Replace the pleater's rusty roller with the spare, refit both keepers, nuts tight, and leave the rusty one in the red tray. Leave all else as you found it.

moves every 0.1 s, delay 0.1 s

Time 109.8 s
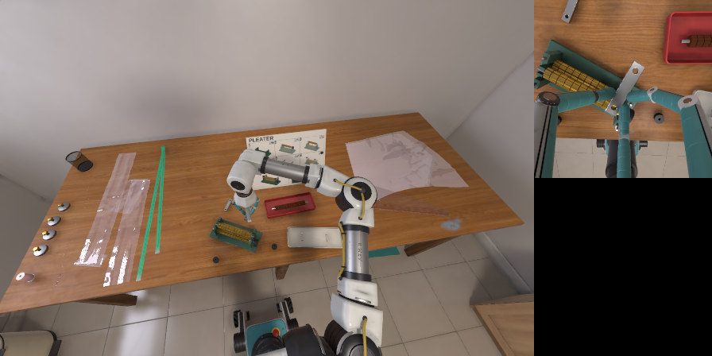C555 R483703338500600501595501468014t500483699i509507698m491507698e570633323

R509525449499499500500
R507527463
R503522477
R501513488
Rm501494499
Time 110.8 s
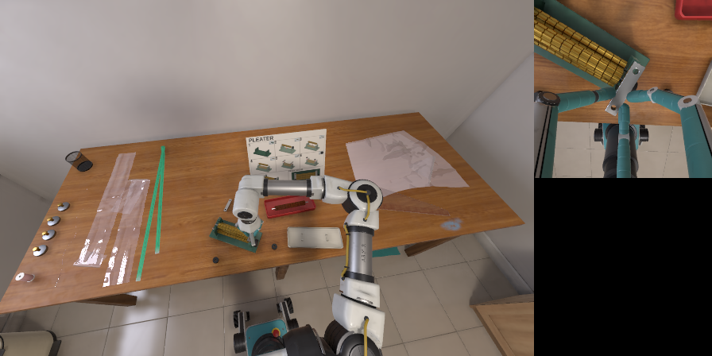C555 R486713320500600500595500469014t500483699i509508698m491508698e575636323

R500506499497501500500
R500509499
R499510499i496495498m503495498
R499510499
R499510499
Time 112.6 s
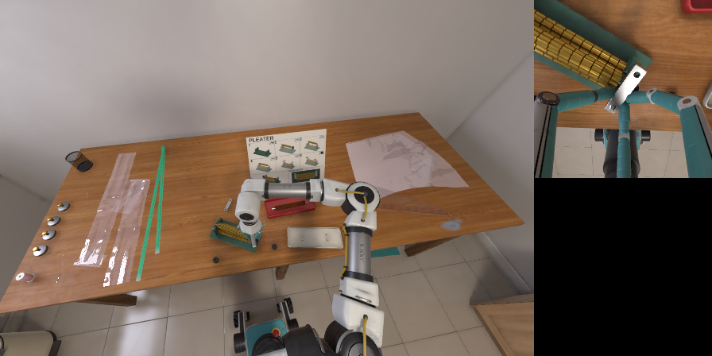C555 R487720320500600498595500468013t500482699i507507697m492507698e575641324

Rt500499500i502501500m498501500
R499500499t500498500i503501500m497501501
Rt500498500i503501500m497501500
Rt500492500i511505501m490505501
Ri512504501m489505501
Rt500493500
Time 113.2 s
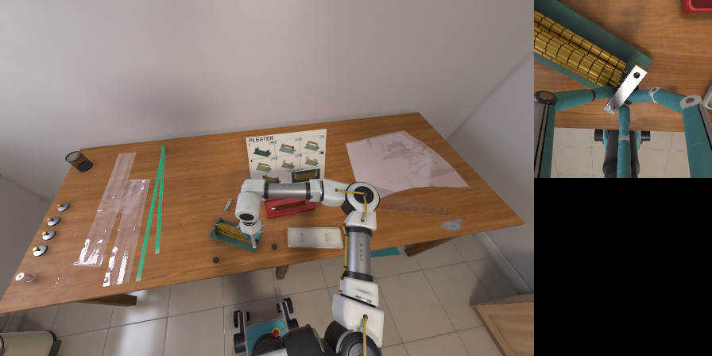C555 R487721320500600497595499468029t500475700i515511698m485511698e575641324

Ri505501501m495501501
Rt500498500
Rt500501500
Rt500501500
Ri501500500
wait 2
R499497499500496500500
R498496499500493500500
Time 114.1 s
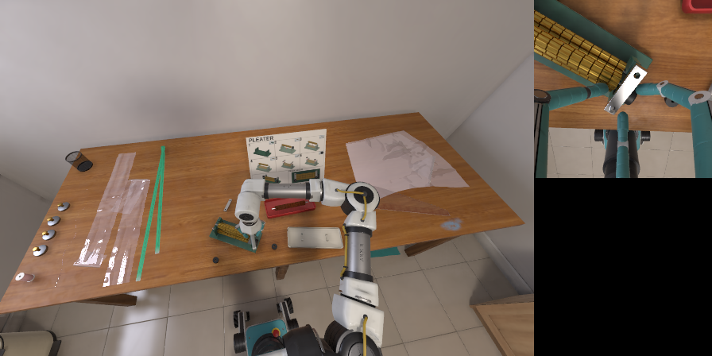C555 R487721320500600497595499468041t500471700i523513699m478513700e575641324

R497496500500493500500t500501500
Rt500503500
hold
R498499499
R497499499
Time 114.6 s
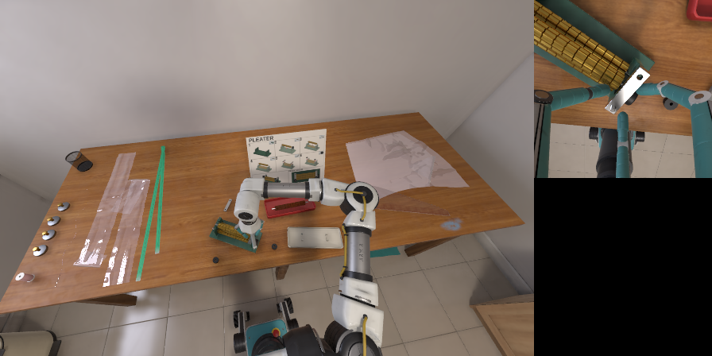C555 R486720320500600497597499475039t500474699i523513699m478513700e574641324

hold
hold
R498499499
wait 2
R501499498
R503499498
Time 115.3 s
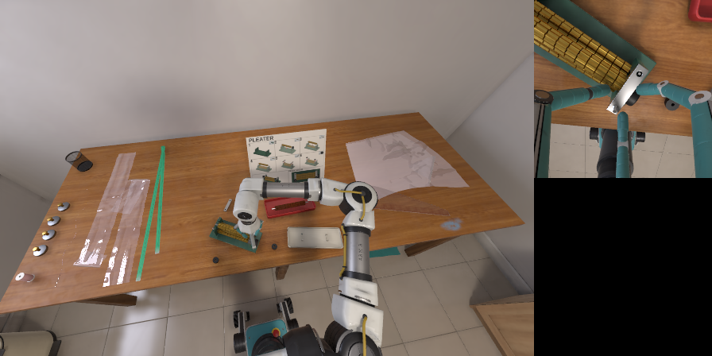C555 R485720321500600497597499475039t500474699i523513699m478513700e574641324

R503499498
R502499498
hold
hold
hold
R499492499502500500500e501492498
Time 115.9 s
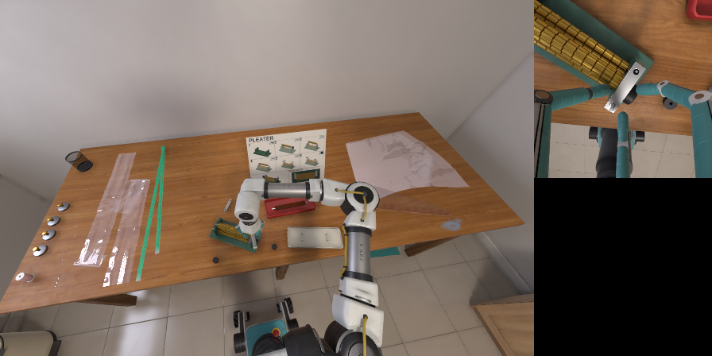C555 R487720320500600497597499475039t500474699i523513699m478513700e575641324

R499484499503500500500
R498478500503500500500
R496477503
R487480516501501500500
R478483529
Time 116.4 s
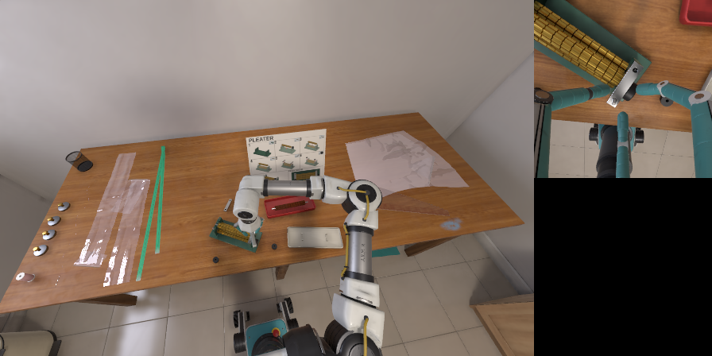C555 R485713322500600500597501475039t500474699i523513699m478513700e574636323

R469488541500502500500
R464492549500502500500
R461496554500502500500
R460500556501502500500
R460504556
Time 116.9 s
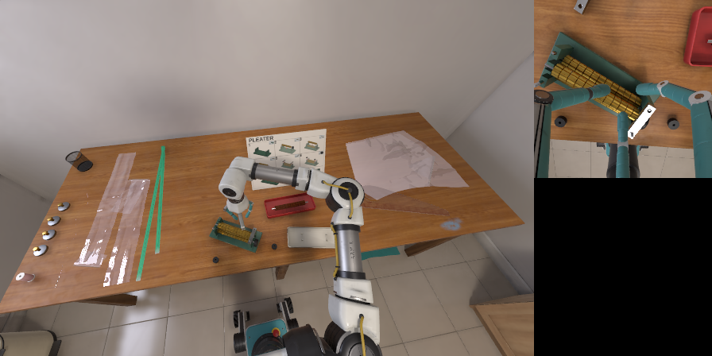C555 R471710342500600499596500472039t500474699i523513699m478513700e558637325

R460509555502502500500
R461517553
R463525551501502500500
R468534544
R475542536502502501500
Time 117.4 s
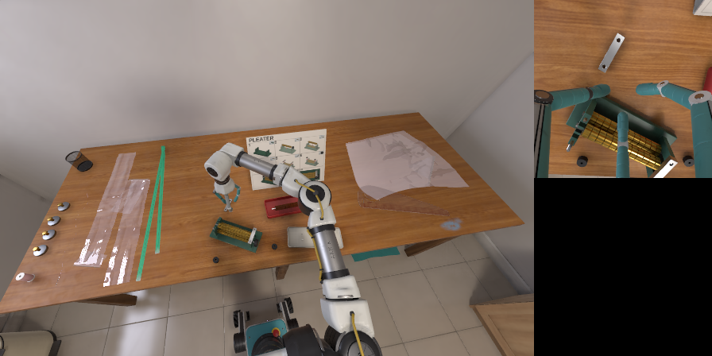C555 R457716363500600499595499470039t500474699i523513699m478513700e540642326

R483543523
R491538513
R496524505
R499512501501500500500
hold
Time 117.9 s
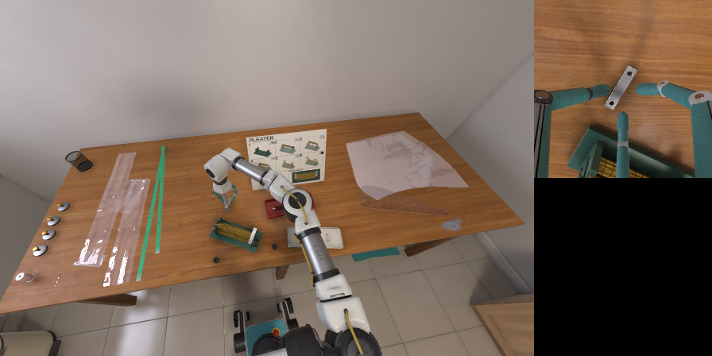C555 R452731371500600500595500468039t500474699i523513699m478513700e529653324

hold
hold
hold
R499508499
R499516499500501500500
R499521498
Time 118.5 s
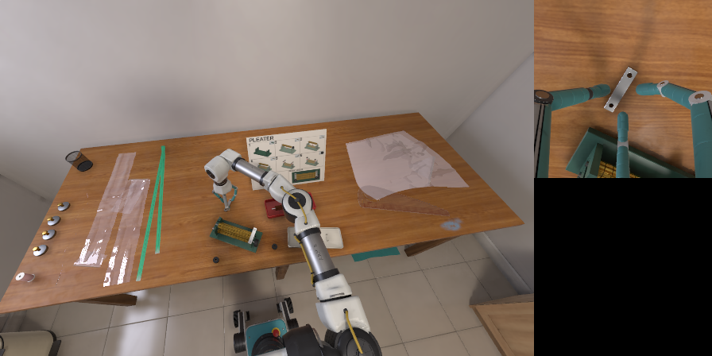C555 R452734371500600500595500468039t500474699i523513699m478513700e528654324

R499518498
R499511498
hold
hold
hold
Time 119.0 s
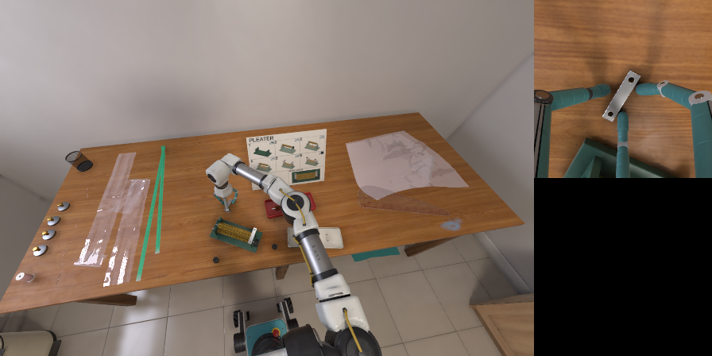C555 R451739371500600500595500468039t500474699i523513699m478513700e528657324

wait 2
Rt500506500i495497500m505497500
Rt500511500i490495500m510494500
Rt500512500i490494500m511494500
Rt500511500i490494500m511494500
Rt500502499i498498499m502498499
Rt500506496i495495496m505495496
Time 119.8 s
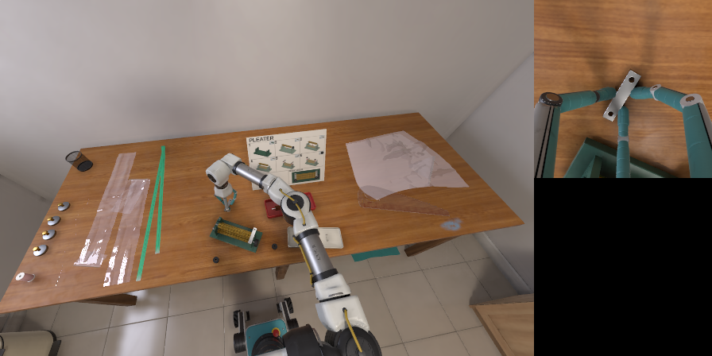C555 R451739371500600500595500468019t500484701i513509700m487509700e528657324

hold
Rt500511498i494493498m507493498
R500494499t500510499m505493499
R500487499
R500478499i493495497m507494497
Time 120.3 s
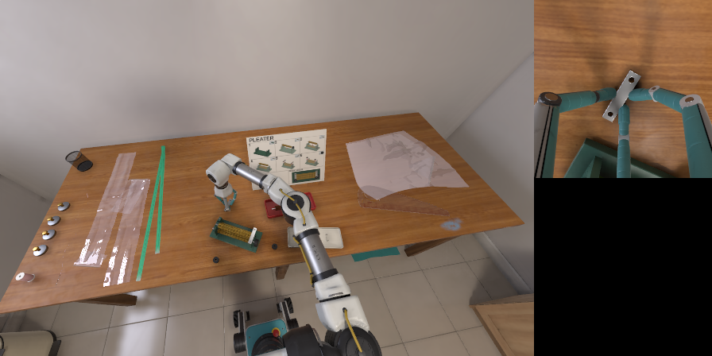C555 R452739371500600500595500468016t500484700i511508699m489508699e528656324

R499468497
R498457494
R497445490t500509497i497494499m504494498
R496440482e501466497
R494439471
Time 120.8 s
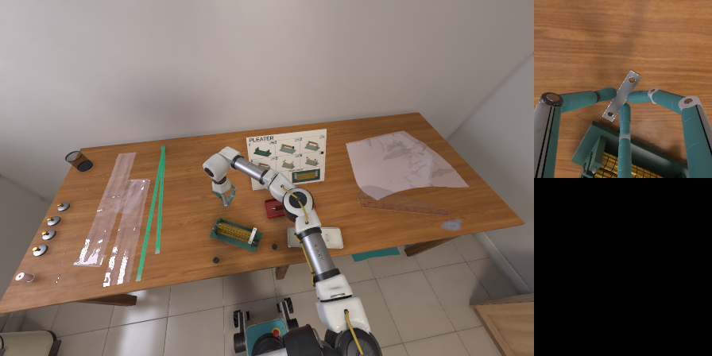C555 R451726370499600500595501468014t500484700i508508698m491508698e529650324

R492449458
R490463446
R488482440i498493498m503493498
R487499438
R489512445
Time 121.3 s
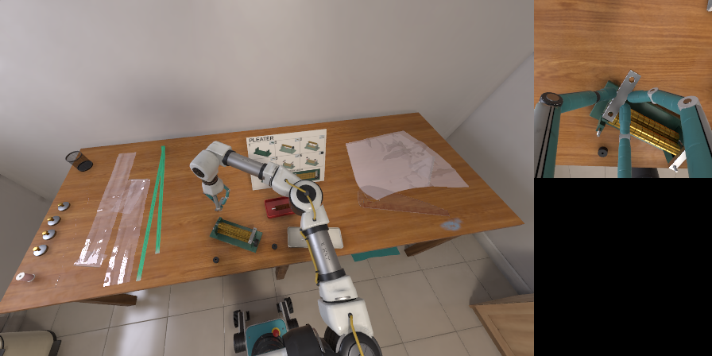C555 R448707353499600501595501468014t500484700i508508698m491508698e533637323

R492519459i496495498m504495498
R495517475
R497511487
hold
hold
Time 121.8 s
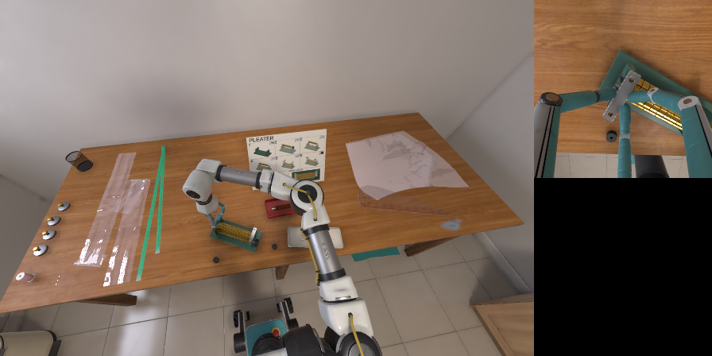C555 R445713338500600501595500468014t500484700i508508698m491508698e533638324

hold
R500499499
hold
R501502500498499504500
R502505500496498508500
R502507501496499508500
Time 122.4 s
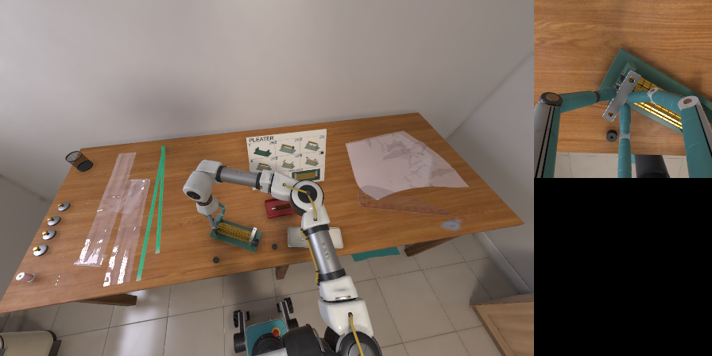C555 R445714338498600499595502468014t500484700i508508698m491508698e536640325

R501508500
R499507499
R498508498
R499508498
R499508498
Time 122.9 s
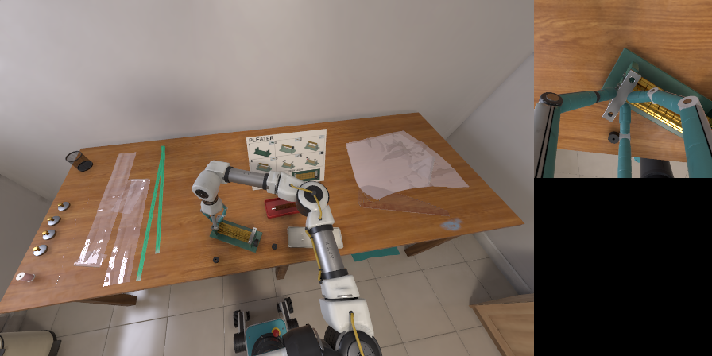C555 R445717338492600496595506469014t500484700i508508698m492508698e539644326

R499506499
R498504499
R498502499
R498501499
R499501499
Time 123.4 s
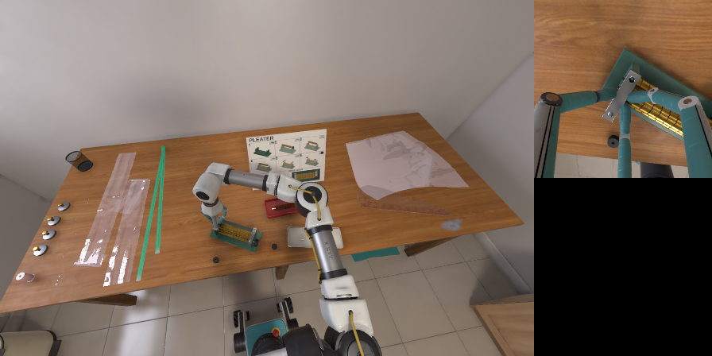C555 R445720338492600496595506469014t500484700i508508698m492508698e538645326

hold
hold
R499501499t500507498i498495499m503495499
Rt500502500i499498500m501498500
Rt500499500i501500500m499500500
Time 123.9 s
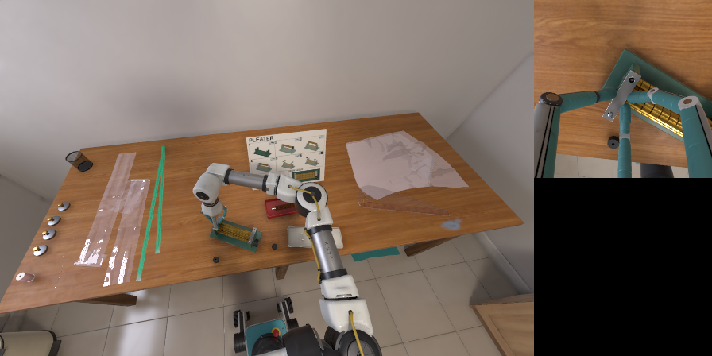C555 R444720338492600496595506469014t500484700i508508698m491508698e538645326

Rt500499500i502501501m499501500
Rt500498499i502501500m498501499
Rt500498500i503502501m498501500
Rt500495500i508503501m494502500
Rt500492500i515505502m490503501
